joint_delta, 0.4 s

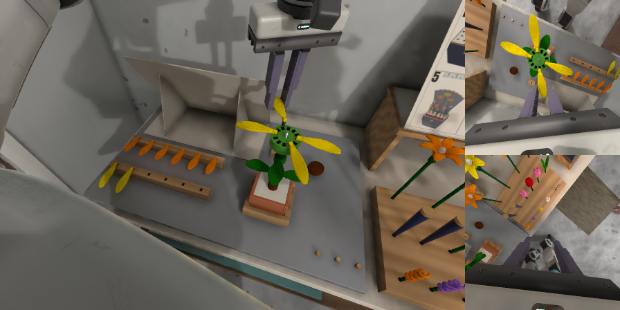R joints 133 68 -104 121 -63 104 104, 335 -300 1103, 0 0 -100, -77 -64 0, 63. L joints 111 27 -95 89 -77 96 -79, 496 129 1068, 8 6 -99, -64 77 0, 21. Torso joints 368. Base. Head 28 50. Camera 138 37 1332, 56 30 -77, 47 -88 0

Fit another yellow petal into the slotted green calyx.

L497500499505498496499479 B500500500
